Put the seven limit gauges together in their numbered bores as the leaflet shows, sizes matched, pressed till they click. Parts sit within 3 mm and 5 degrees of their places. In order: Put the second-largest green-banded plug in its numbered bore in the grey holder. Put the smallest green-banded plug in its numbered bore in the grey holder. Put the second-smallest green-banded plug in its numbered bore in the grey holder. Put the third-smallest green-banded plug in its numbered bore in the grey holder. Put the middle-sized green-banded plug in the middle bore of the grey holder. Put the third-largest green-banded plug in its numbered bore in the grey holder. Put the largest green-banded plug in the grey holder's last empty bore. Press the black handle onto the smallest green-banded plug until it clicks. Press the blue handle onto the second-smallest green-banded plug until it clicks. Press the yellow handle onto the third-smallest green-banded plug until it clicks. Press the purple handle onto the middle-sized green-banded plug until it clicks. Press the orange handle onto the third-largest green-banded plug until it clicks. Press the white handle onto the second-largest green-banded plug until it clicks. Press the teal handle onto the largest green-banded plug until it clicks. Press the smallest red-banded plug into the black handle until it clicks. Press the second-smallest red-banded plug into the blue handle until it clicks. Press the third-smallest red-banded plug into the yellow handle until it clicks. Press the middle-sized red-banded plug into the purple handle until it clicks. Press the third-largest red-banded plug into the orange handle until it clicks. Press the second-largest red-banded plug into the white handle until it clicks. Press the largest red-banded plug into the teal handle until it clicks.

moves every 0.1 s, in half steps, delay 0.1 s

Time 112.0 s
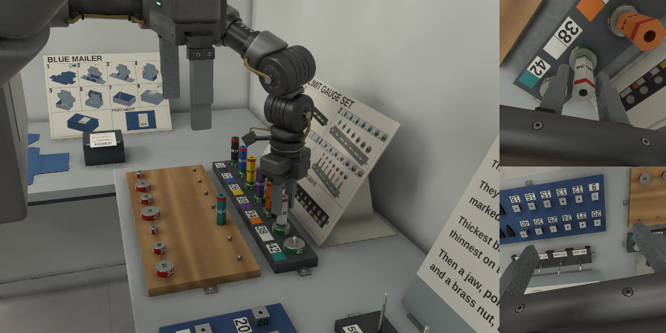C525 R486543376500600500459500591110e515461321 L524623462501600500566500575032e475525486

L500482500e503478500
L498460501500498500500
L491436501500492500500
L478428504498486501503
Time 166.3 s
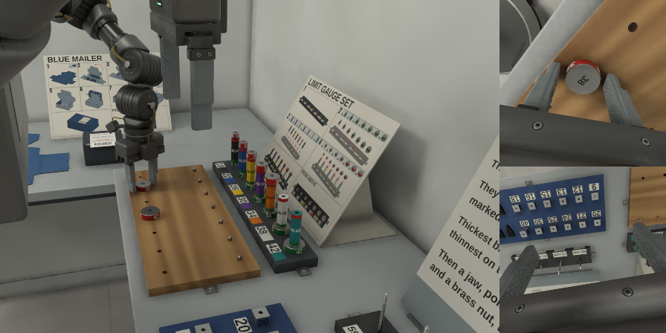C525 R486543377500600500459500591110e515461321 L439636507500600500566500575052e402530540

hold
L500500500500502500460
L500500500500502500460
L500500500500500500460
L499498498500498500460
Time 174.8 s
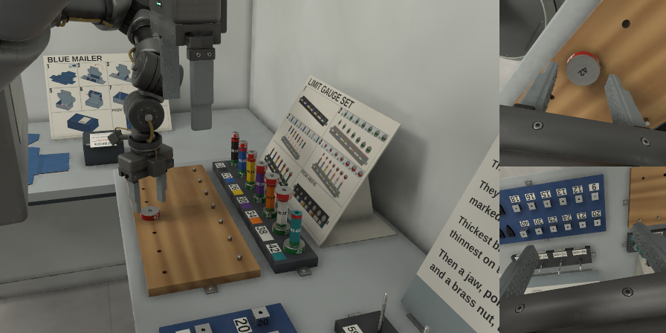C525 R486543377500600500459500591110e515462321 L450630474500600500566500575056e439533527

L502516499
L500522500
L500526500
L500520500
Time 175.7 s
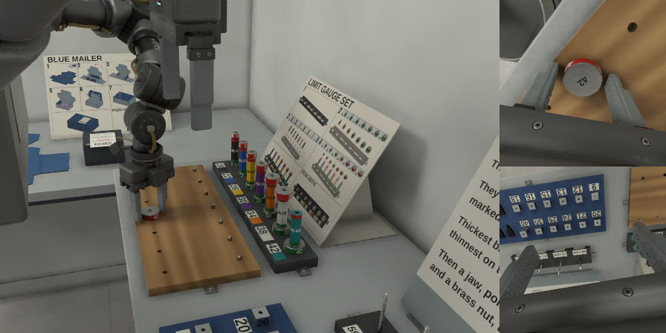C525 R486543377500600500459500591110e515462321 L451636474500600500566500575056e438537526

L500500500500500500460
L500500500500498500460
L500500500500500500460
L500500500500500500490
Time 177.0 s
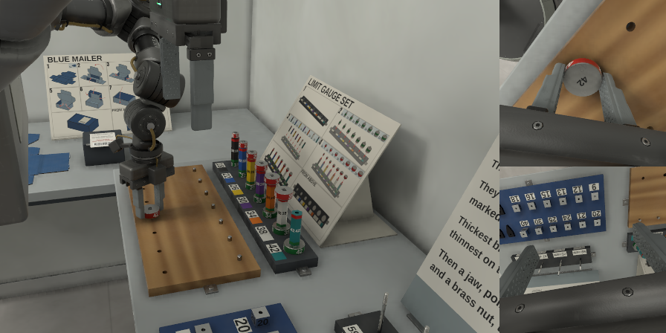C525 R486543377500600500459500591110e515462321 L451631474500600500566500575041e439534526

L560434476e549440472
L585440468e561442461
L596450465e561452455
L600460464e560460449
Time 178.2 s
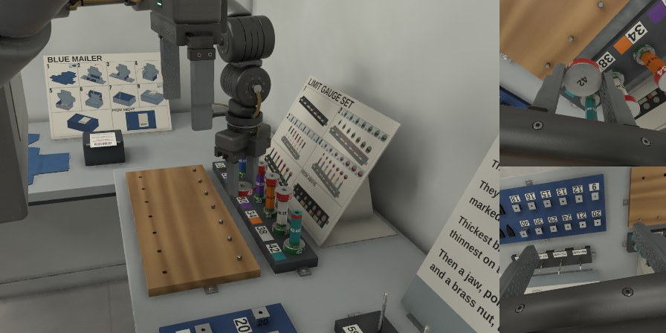C525 R486543377500600500459500591110e515461321 L507608453500600500566500575041e470514495

L600486464e542492415
L588492468
L570498474
L547508483
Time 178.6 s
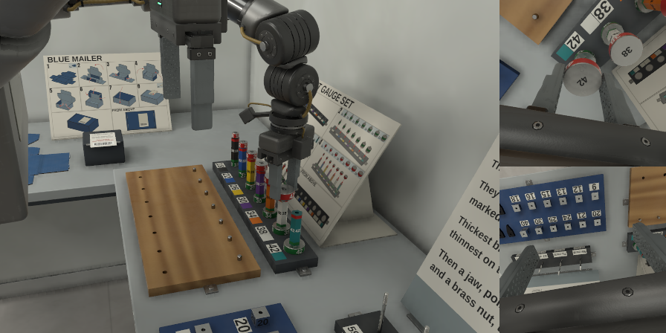C525 R486543376500600500459500591110e515461321 L526606447500600500566500575041e478514478

L526512491
L510510497
hold
hold
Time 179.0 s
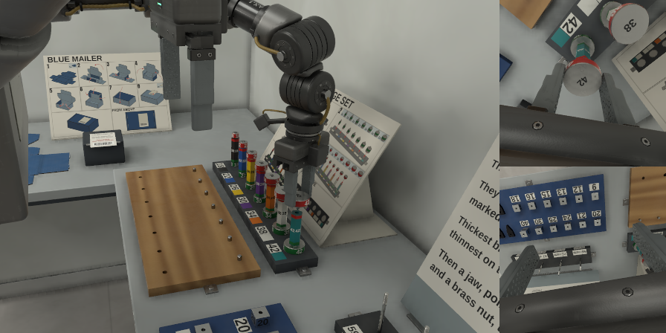C525 R486543377500600500459500591110e515461321 L529608446501600500566499575041e480516474

hold
L497504500
L498508501
L498512501
L500512500
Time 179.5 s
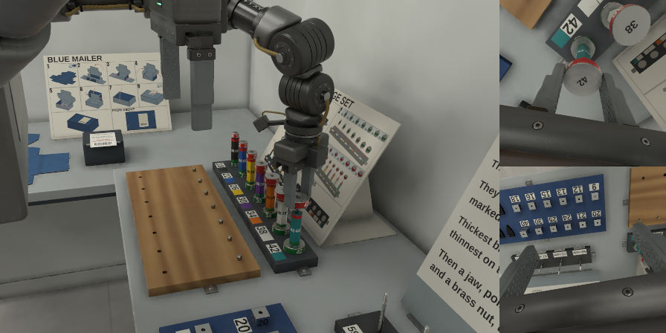C525 R486543376500600500459500591110e515461321 L529610446500600500566500575041e480517474

L500516500
L500518500
L500520500
L500522500
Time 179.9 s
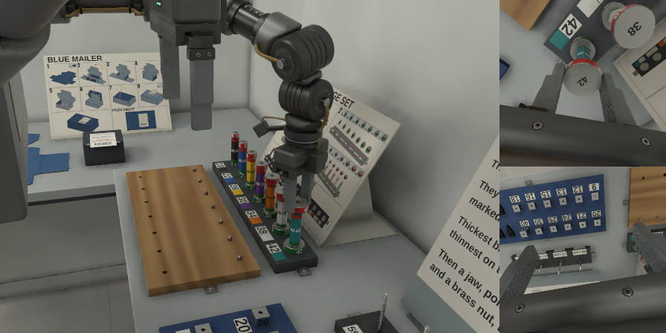C525 R486543376500600500459500591110e515461321 L529612446501600500566499575041e480519473

L500524500
L500526500
L500520500500500503500
hold
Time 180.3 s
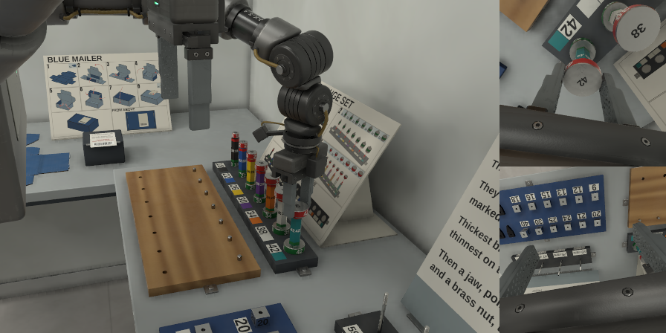C525 R486543376500600500459500591110e515461321 L529614446501600500566499575041e480520473

hold
L498510501
L498502501498500501513
hold
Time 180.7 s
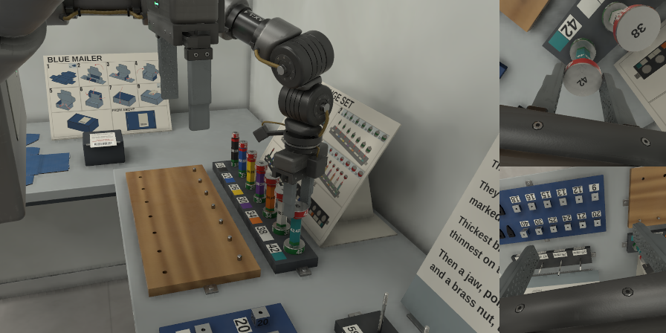C525 R486543376500600500459500591110e515461321 L529614446501600500566500575041e480520473

hold
hold
L499494498
L500476500
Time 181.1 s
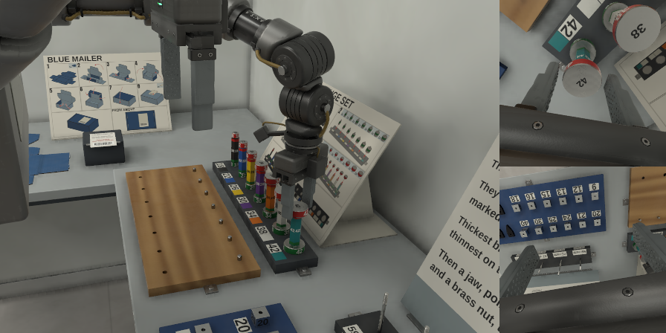C525 R486543377500600500459500591110e515461321 L529614446500600500566500575054e480520473

L497456502
L479434505
L456426507e480440544
L434430511e472428553
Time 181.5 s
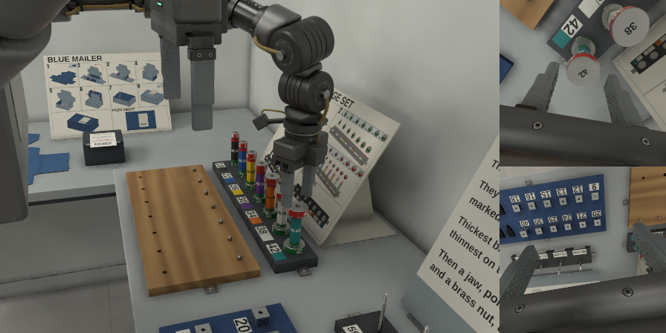C525 R487543376500600500459500591110e515461321 L527604446500600500566500575054e478512479

L416446514e465436560
L405458515e459450567
L405468515e462468560
L416478514e465472550
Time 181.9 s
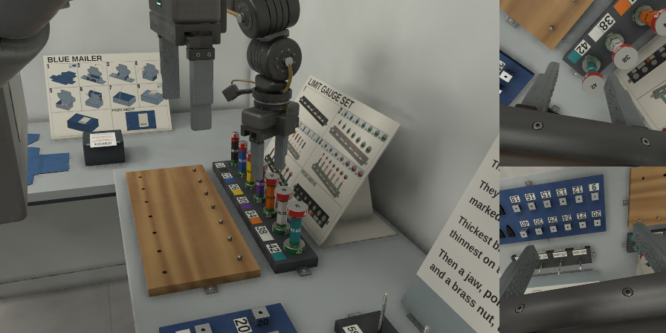C525 R486543376500600500459500591110e515461321 L510594448501600500566500575054e470501492

L432484512e470468534
L451490508e480474520
L466494505e487484512
L481498501501500502500e495494506
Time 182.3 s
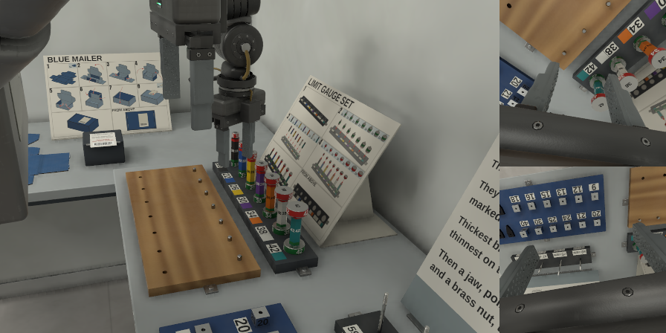C525 R486543377500600500459500591110e515461321 L497591451501600500566500575054e465496497

hold
hold
hold
hold
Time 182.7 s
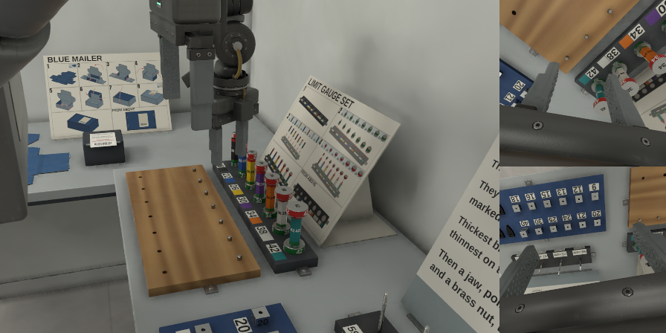C525 R486543377500600500459500591110e515461321 L496590451500600500566500575054e465496497

hold
hold
hold
hold
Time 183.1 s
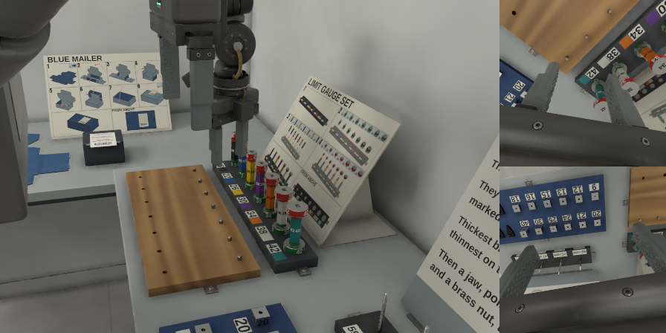C525 R486543376500600500459500591110e515461321 L495590451500600500566500575054e465496497

hold
hold
hold
hold
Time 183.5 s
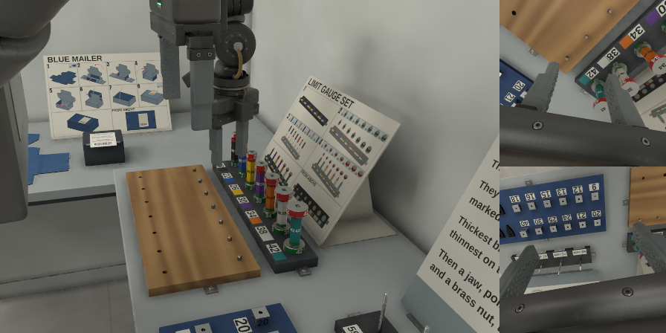C525 R486543377500600500459500591110e515461321 L496590451500600500566500575054e465496497

done
